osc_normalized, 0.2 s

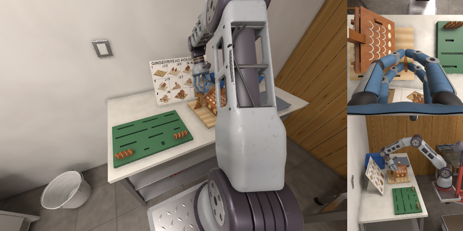R 777 -227 167, -49 -3 -87, -4 100 -1, 0, tips 19 -6 146, 18 7 146, -18 11 147, -18 -9 147. Base. Camera 290 159 531, 67 -27 -69, -38 -93 0

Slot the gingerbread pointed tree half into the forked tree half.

[-0.001, 0.001, -0.054, 0.000, 0.000, 0.000, 1.00, 0.000, 0.000, 0.000, 0.000, 0.000, 0.000, 0.000, 0.000, 0.000, 0.000, 0.000, 0.000, 0.000, 0.000, 0.000]
